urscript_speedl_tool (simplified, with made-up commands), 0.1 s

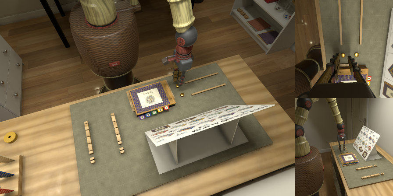R 130 760 564, 0 100 -1, 32 -1 -95, 28. Base. Camera 831, -3 85 52, 100 4 0

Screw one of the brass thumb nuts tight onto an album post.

speedl(in_tool([-0.012, 0.008, 0.000, 0.00, 0.00, 0.00]), a=5)
rq_move(201)
set_base([0.000, 0.000, 0.00])
